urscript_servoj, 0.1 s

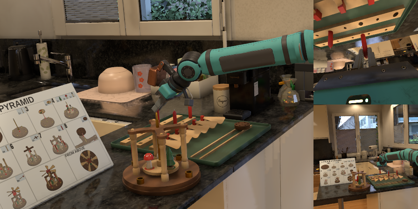R joints -1 1 98 -15 38 21, 826 -19 1030, 69 -14 -71, 20 98 0, 13. Camera 111 1480 1469, 42 -87 -25, -91 -41 -8
servoj([-0.0212, 0.0233, 1.7056, -0.2586, 0.6546, 0.3654])
rq_move(225)

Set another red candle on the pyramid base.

servoj([-0.0258, 0.0223, 1.7032, -0.2629, 0.6585, 0.3720])
rq_move(232)
